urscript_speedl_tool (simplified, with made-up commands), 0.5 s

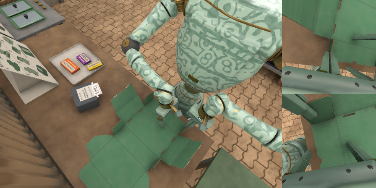R 201 751 315, 30 94 -17, -68 8 -73, 104. L 281 717 262, -28 96 -9, -72 -15 68, 3. Base. Camera 773, 6 85 52, 100 -7 0

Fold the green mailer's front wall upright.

right: speedl(in_tool([-0.001, 0.000, 0.002, 0.00, 0.00, 0.00]), a=5)
right: rq_move(13)
left: speedl(in_tool([0.014, 0.000, -0.003, 0.02, -0.22, -0.03]), a=5)
left: rq_move(254)
set_base([0.000, 0.000, 0.000])
